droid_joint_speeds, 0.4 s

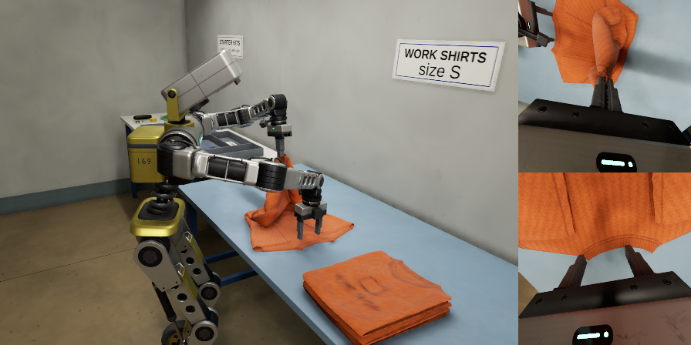R joints 87 21 -108 77 -89 71 -62, 502 -95 48, 0 0 -100, 88 47 0, 70. L joints 86 46 -64 111 95 -102 93, 416 159 272, 9 -16 -98, -45 87 -18, 3. Torso joints 420. Base. Camera 242 -1301 724, 6 94 -34, 100 -5 2

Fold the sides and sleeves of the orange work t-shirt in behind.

[-0.15, -0.27, 0.00, -0.34, -0.02, -0.06, -0.04, 0.36, -0.06, 0.38, 0.16, 0.20, 0.15, 0.02, -0.15, 0.99, 0.000, 0.000, 0.000, 0.000]
